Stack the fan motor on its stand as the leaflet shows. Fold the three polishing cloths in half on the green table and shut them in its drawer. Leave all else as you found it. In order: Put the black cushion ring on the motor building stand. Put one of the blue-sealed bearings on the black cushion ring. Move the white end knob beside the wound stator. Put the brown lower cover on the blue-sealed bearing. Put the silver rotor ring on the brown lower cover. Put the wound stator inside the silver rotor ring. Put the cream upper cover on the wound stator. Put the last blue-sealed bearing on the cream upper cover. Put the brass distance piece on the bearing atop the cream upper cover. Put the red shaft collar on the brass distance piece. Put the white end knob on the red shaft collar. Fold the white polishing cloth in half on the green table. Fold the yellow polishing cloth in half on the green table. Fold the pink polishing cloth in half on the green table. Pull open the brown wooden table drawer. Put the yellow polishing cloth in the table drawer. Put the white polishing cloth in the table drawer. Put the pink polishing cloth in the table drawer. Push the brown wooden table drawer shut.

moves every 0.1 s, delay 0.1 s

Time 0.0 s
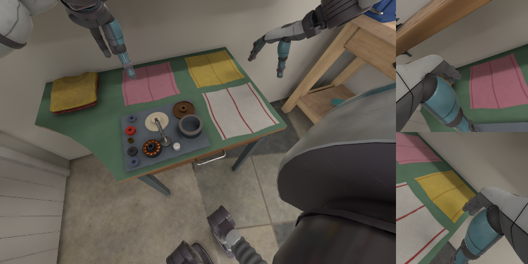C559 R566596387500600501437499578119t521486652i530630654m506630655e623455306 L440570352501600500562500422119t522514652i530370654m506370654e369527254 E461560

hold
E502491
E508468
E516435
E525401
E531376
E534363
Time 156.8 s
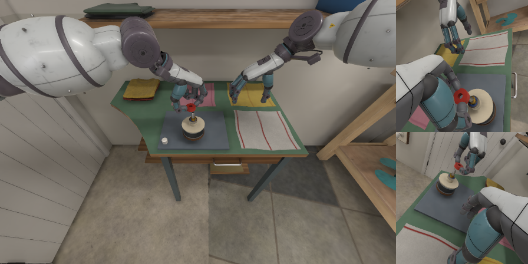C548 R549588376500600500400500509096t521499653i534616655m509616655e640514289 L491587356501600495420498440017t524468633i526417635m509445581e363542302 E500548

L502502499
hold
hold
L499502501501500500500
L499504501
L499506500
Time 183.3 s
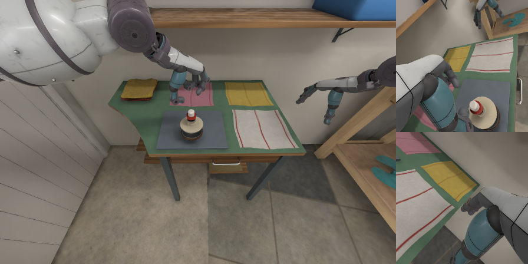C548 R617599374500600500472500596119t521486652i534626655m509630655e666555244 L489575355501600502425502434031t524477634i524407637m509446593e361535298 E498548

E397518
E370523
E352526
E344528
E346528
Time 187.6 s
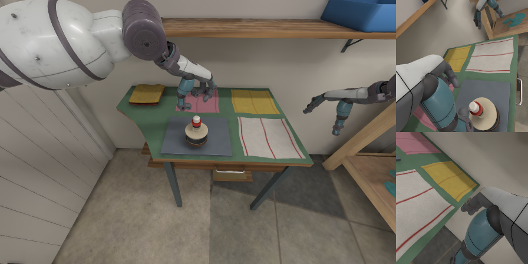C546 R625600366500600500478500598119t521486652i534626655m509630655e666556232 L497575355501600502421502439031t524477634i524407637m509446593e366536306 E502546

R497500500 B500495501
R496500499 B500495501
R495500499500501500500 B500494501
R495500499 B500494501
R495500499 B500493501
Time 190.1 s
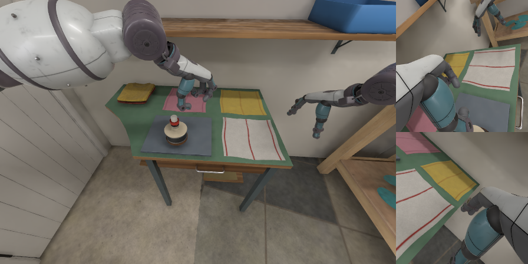C546 R604600362500600500482500598119t521486652i534626655m509630655e664561237 L497575355501600502421502439031t524477634i524407637m509446593e365536307 E502546

R487500498 B500484503
R488500499e499501505 B500484503
R488500499499501501500 B500483503
R487499498 B500483503
R487500498500501500500 B500483503
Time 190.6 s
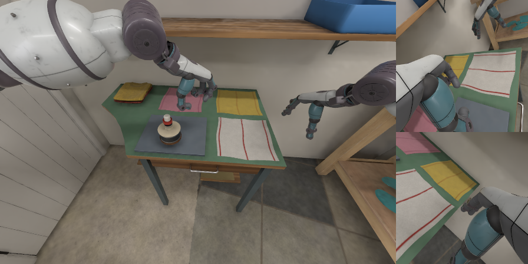C546 R598600361500600500484500599119t521486652i534626655m509630655e664562239 L497575355501600502421502439031t524477634i524407637m509446593e365535307 E502546

R487500498 B500483503
R486500498 B500482503
R487500498 B501482503
R487500499500501500500 B501482503
R486501499 B500482503
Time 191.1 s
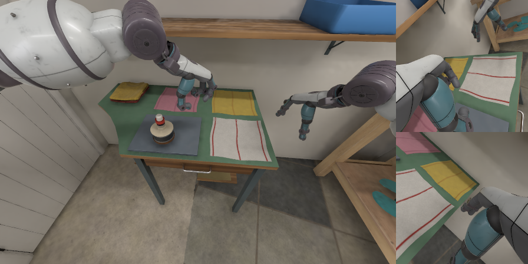C546 R591600360500600500485500599119t521486652i534626655m509630655e662565243 L497575355501600502421502439031t524477634i524407637m509446593e365535306 E502546

R486500498 B500482504
R486499497 B500482504
R486500498500501500500 B500482503
R486501499 B500482503
R487500499 B500482503
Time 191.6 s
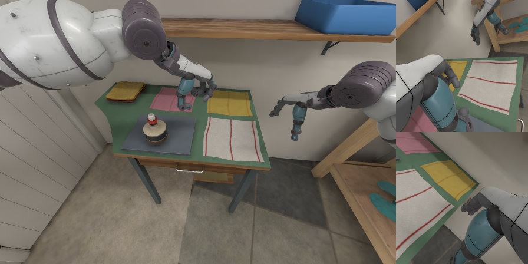C546 R584600359500600500486500599119t521486652i534626655m509630655e661568247 L497575355501600502421502439031t524477634i524407637m509446593e366535306 E502546

R486500498 B500482504
R486500498500501500500 B500482503
R486500499 B500482503
R487500499 B500482503
R486500499500501500500 B500482504
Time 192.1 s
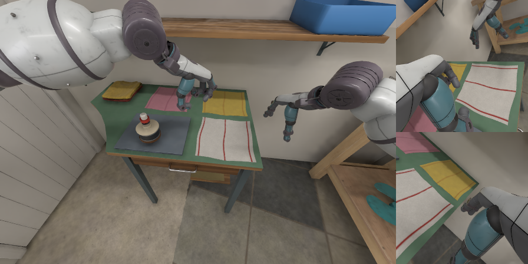C546 R576600358500600500487500599119t521486652i534626655m509630655e658571251 L497575355501600502421502439031t524477634i524407637m509446593e365535307 E502546

R486500499 B500482504
R486500499 B500483503
R487500498e495502509 B500483503
R487500498500501500500 B500483503
R487500499 B500482503
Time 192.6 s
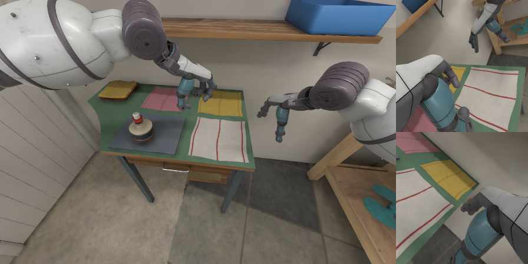C546 R569600358500600500489500599119t521486652i534626655m509630655e655574256 L497575355501600502421502439031t524477634i524407637m509446593e365535306 E502546

R486500499 B500483503
R487500499 B500483503
R487500499500501500500 B500483503
R487500499 B500484503
R488500499 B500484503
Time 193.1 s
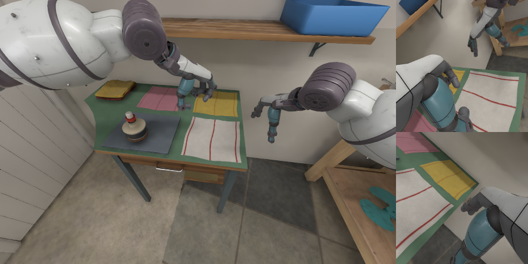C546 R562600357500600500490500599119t521486652i534626655m509630655e652577261 L497575355501600502421502439031t524477634i524407637m509446593e366535306 E502546

R488500500 B500484503
R488500499500501500500 B500484503
R489500499 B500485503
R489500499 B500486503
R489500499 B500486503
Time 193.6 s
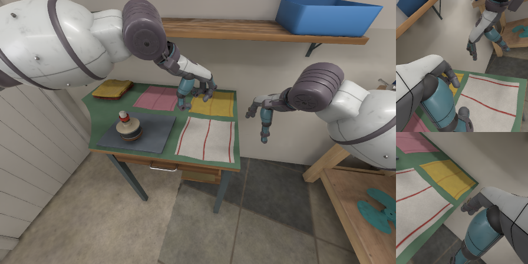C546 R556600357500600500491500600119t521486652i534626655m509630655e648580266 L497575355501600502421502439031t524477634i524407637m509446593e366535306 E502546

R489500500500501500500 B500486502
R489500500 B500486502
R490500499 B500486502
R490500499 B500487503
R490500500e495500508 B500488503
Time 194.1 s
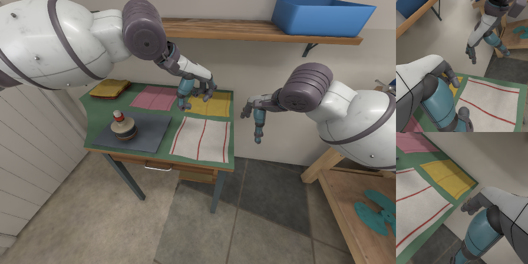C546 R550600356500600500492500600119t521486652i534626655m509630655e644582271 L497575355501600502421502439031t524477634i524407637m509446593e365535306 E502546

R490500500500501500500 B500488502
R491500500 B500488502
R492500499 B500489502
R492500499 B500490502
R492500500 B500490502
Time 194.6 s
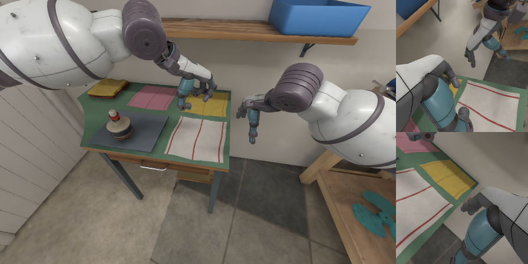C546 R545600356500600500493500600119t521486652i534626655m509630655e641583275 L497575355501600502421502439031t524477634i524407637m509446593e365535306 E502546

R492500500 B500490502
R494500500500501500500 B500491501
R494500500 B500491501
R493500500 B500492501
R494500499 B500493502
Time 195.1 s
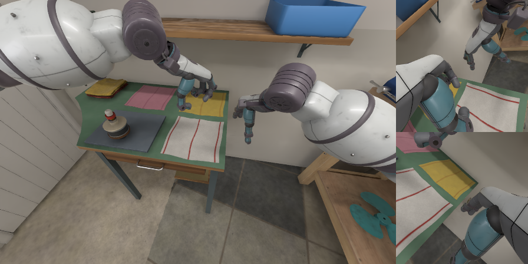C546 R541600356500600500494500600119t521486652i534626655m509630655e639585277 L497575355501600502421502439031t524477634i524407637m509446593e365535306 E502546

R495500499 B500493502
R495500500 B500493501
R496500500 B500494501
R496500500 B500495501
R495500500 B500495501
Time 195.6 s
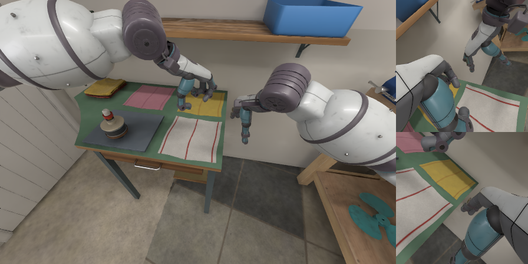C546 R538600356500600500494500600119t521486652i534626655m509630655e637586280 L497575355501600502421502439031t524477634i524407637m509446593e365535306 E502546

R496500500500501500500 B500496501
R498500500 B500497501
R498500500 B500497500
hold
R499500500 B500498500
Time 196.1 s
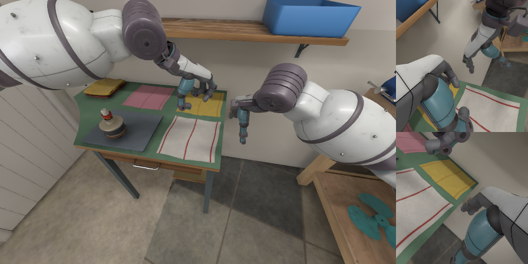C546 R537600356500600500495500600119t521486652i534626655m509630655e636586281 L497575355501600502421502439031t524477634i524407637m509446593e366535306 E502546

hold
hold
hold
hold
Lt500501503i500498504m500500502
Lt501508512i500489513m499497519
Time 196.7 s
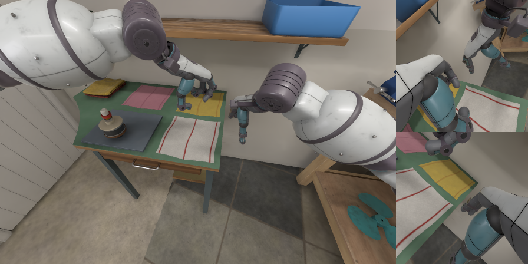C546 R537600356500600500495500600119t521486652i534626655m509630655e636587281 L497575355501600502421502439031t524477635i524406637m509446593e366535306 E502546

Lt501522518i502475517m498478545
Lt500530513i504474511m497440554
Lt498526504i506482503m498431537
Lt497514500i504492500m500455513
Lt498506499i502495499m500478501
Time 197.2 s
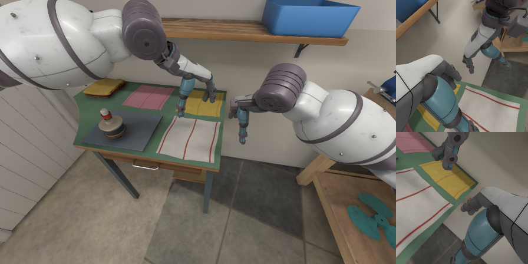C546 R537600356500600500495500600119t521486652i534626655m509630655e636587281 L497575355501600502421502439112t523511652i529374654m505383655e366535306 E502546

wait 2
Li500499500m500498500
hold
Ri499503499
Ri497503499m498500500
Ri497503499m497500500
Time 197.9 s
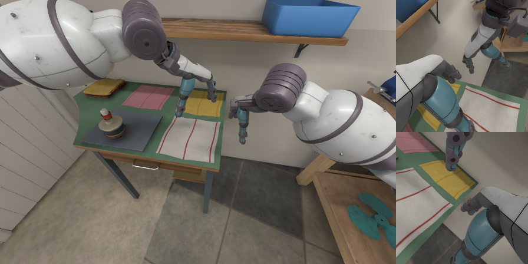C546 R537600356500600500495500600119t521486652i534627655m509630655e636587281 L497575355501600502421502439119t522514652i530370653m506370655e366535306 E502546

Ri497502499
hold
hold
hold
hold
R498501503t500502501i500501500m500498500 L497503503500498500500t500499500i500502501
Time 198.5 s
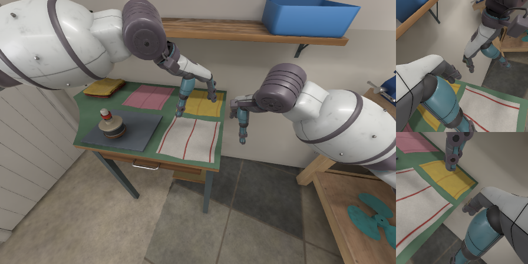C546 R537600356500600500495500600119t521486652i529627654m506630655e636587281 L497575355501600502421502439119t522514652i530370653m506370655e366535306 E502546

R496502505t500506501i500499500 L494506508500496500500t500495501i500506502m500502500
R494504509t500504501i500497500m500496499 L490510513500493500500t499495501i500504501m500501500
R493505511t500506501i500496500m500496500 L488513515500492500500t499494501i500504500m500504500
R492505512500501500500t500505501i500495500m500495500 L487515516500491500500t500494500i500501499m500505500
R492505512i500495500m500495500 L487515517500491500500t500494500i500500498m500506500
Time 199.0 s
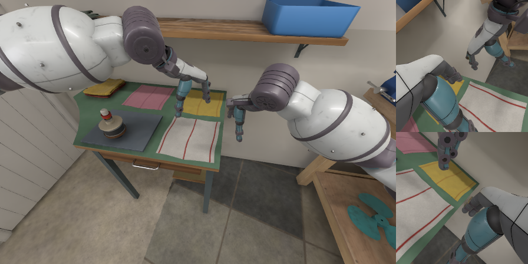C546 R534601359500600500495500600114t521491653i529623655m506626654e633588284 L493579360501600502426502432113t521508653i530379656m506372655e365537305 E502546

R492505512t500502500i500495500m500495500 L486514517500491500500t500495500i500501498m500507500
R493505513t500502500i500496500m500494500 L486514517500490500500t500494500i500504498m500506500
R492505512t500506500i501496500m500495500 L487514516500490500500t500494500i500506499m500507500e498503498
R492505512500501500500t500496499i501496500m500494500 L487514516500491500500t500494500i500504500m500506500e498502498
R492505512t500492498i500496500m499495500 L487514517500491501500t500494500i500505500m500507500
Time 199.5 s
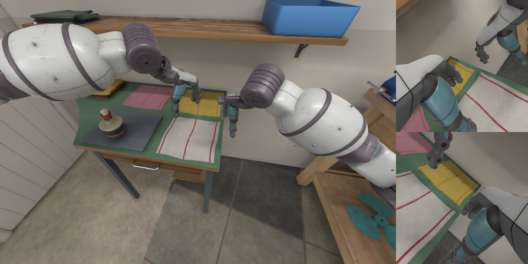C546 R530604366500600500496500600098t522498655i530616655m506617654e628590288 L486587369501600501439501420095t522498653i530385655m506382654e363541304 E502546

R492505512i500494500m499494500 L487515517500491501500t500494500i500507500m500506500
R492506512m500495500 L487514517500491500500t500494500i500505500m500507500
R493505512t500499500i500495500m500494500 L487513516501491500500t500495500i500505500m500506500
R492505512501501500500i500495500m500495500 L487514516501490500500t500495500i500505500m500507500
R492505512i500494500m500494500 L487514516500490500500t500494500i500506500m500506500
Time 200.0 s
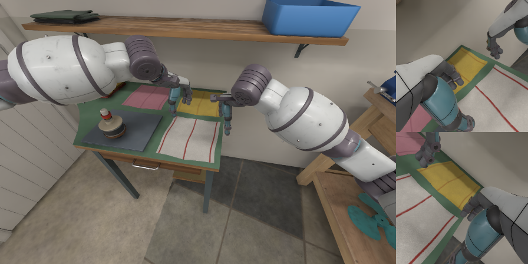C546 R526607372500600499497501600098t521490653i530608655m506609654e622591292 L479594378500600500454500411076t522490653i530393655m506393654e362544303 E502546

R493506512500501500500i500495500m500493500e492499507 L488515517500491500500i500505500m500507500
R494507511i500494500m500494500 L489515516500491500500t500495500i500506500m500506500
R495508511i500495500m500495500 L491517515500493501500i500505500m500505500
R495508510i500495500m500495500 L492519514500495501500t500496500i500505500m500505500e502504502
R495508510i500495500m500495500 L495520513t500497500i500505500m500505500
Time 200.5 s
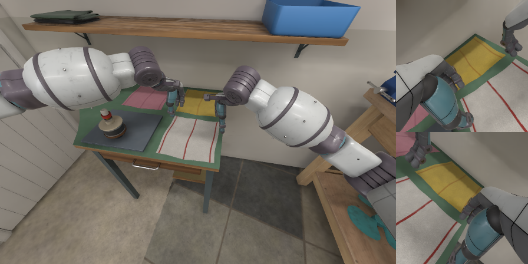C546 R523610378500600499498501600089t521490653i530599655m506599655e618592296 L473603386500600499469500405060t522482653i529402655m506403655e363548304 E502546

R495509510i500495500m500495500 L496520512t500496500i500505500m500505500
R496511509i500495500m500495500 L497522511501500500500t500496500i500504500
R497512507t500506502i500498500m500499500 L498522511t500496500i500503500m500502500
R498510506t500503500i500499500m500499500 L499518509t500496500
R499507504t500505500i500498500m500498500 L500513506i500503500m500502500
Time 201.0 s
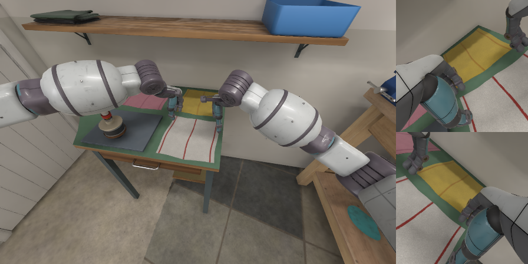C546 R520615383500600499498501600080t521491653i530592655m506592654e614594297 L471614393500600500471500404048t522477653i529409655m506409655e365552305 E502546

R499504502t500506499 L500507503t499500500i501500500m500501500
Rt500509500i500499500 Lt500499500
Rt500510500 Li500499500
Rt500510500
Rt500511500
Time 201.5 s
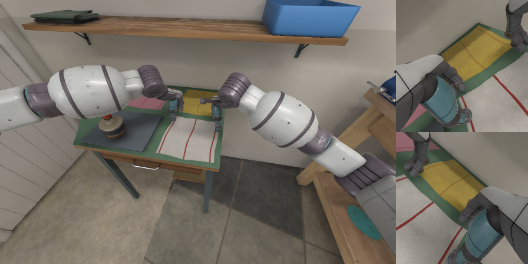C546 R520617385500600500498500600066t522503654i530590655m506590654e614595297 L471617395500600500471500404044t521474653i530410655m506410654e366554306 E502546

Rt500511500
Rt500511500
Rt500511500
Rt500504500i500497500m500499500
Rt500509499i500493499m500496499
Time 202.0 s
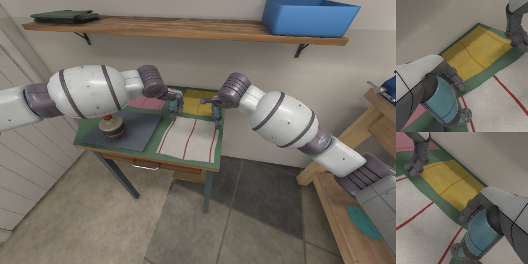C546 R520617385500600500498500600050t522520654i530590655m506590654e614595297 L471617395500600500471500404044t521474653i530410655m506410654e366554306 E502546

Rt500502500i500501500m500501500 L500501500
R500502500t500502500m500501500 L500503500
R499504500 L500505500
R499506501i500501500 L500507500
R498507501 L500508500e500500500
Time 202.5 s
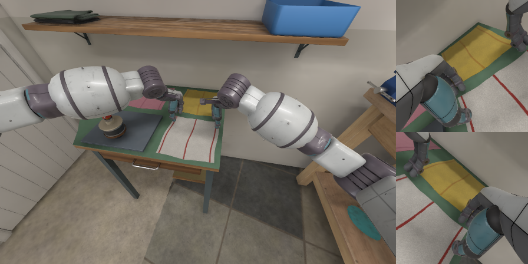C546 R520618385500600500498500600044t522525653i530590655m506590654e614596297 L471618395500600500471500404044t521474653i530410655m506410654e366554306 E502546

R498508501 L500508500
R498507500 L500507500
R499505500 L500506500
L500504500
R500501501
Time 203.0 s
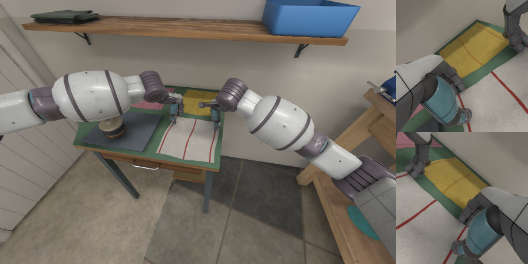C546 R519622385500600500498500600044t522525653i530590655m506590654e613597296 L471622395500600500471500404044t521474653i530410655m506410654e367555306 E502546

hold
R500500500
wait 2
R500501500 L499501500
hold
R500502499 L500502500
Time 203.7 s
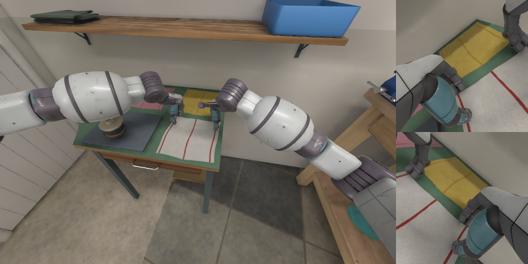C546 R519622385500600500498500600044t522525653i530590655m506590654e613597296 L471622395500600500471500404044t521474653i530410655m506410654e366556306 E502546

R500502499 L500502499
L500502499
R500502500
Rm500501500 Lt500501500
Rt499500500 Lm500499500
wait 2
R500502499t500501500 L500501500t500500501i500501500
R500501498t500510499i500494499m500498500 L500501499t501491499i500506499m500503499
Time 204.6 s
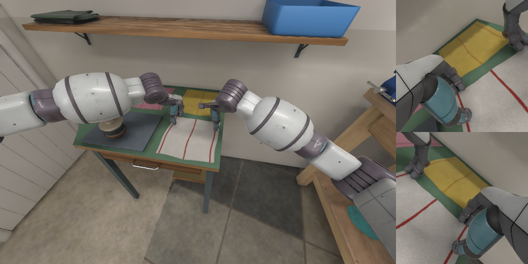C546 R519622385500600500498500600044t522526653i530590655m506590654e613598296 L471623394500600500471500404043t521474653i530410655m506410654e366556305 E502546

R500501498t501520496i500487498m500494499 L499501498t501480496i500513497m500507498
R500501498t502529492i500481496m500490498 L499501498t503471492i500519495m500511497
Rt502524493i500484496m500490498 Lt502477493i500515496m500510498
R500500498t501512496m500492498 L500500498t501487496i500510498m500507499
Rt498478507i500512504m500503502 L500500498t497524507i500486505m500495503
